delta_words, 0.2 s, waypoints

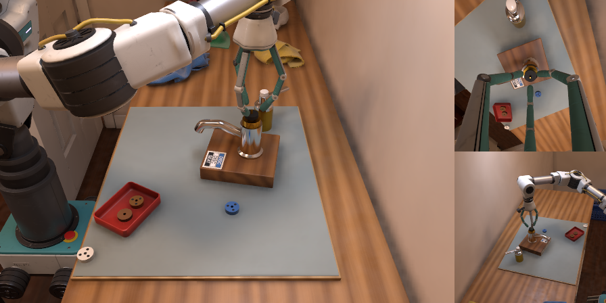R 51 475 739, -1 100 0, 50 1 -87, 34, tips 0 -24 200, 20 12 200, -20 12 199. Base. Camera 654, 0 63 77, 100 1 0

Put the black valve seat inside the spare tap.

R down 2 tipaway 0 close 12t500506500i495497500m504498500 B500500500
